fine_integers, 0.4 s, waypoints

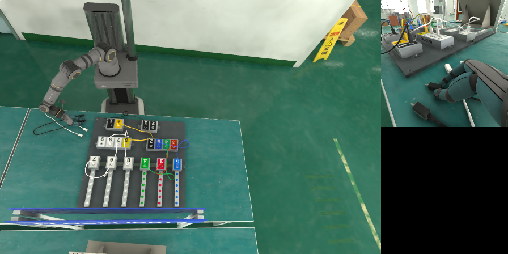R 395 -200 -1, -24 69 -68, 94 33 0, 2, tips 14 29 105, 13 51 106, 6 37 62. Base. Camera 1175 233 1366, -44 20 -88, 14 98 15
39538,-20002,-105,-13911,-19642,-6069,233,1382,2931,10491,1337,5143,10597,557,3706,6185,0,0,0

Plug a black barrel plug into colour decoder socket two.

39841,-20728,2897,-14020,-19641,-6410,1,1356,4184,10032,1478,3894,10123,559,3717,5671,-9,-9,0
